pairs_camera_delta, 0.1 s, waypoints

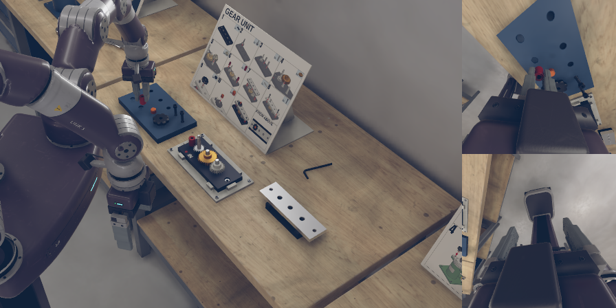R -188 136 1199, 0 73 68, -25 66 -71, 94. L -279 -182 1925, 0 72 69, 99 8 -8, 18. Base. Camera 1256, 0 -73 -68

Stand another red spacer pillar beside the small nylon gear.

R: position x=+1 y=+1 z=+0 rotation rx=+0.1 ry=+0.0 rz=+0.0 | L: position x=+40 y=+20 z=-50 rotation rx=-0.4 ry=+3.6 rz=+3.4 grip=-18 | base forward=-1 left=-1 turn_left=+0.1
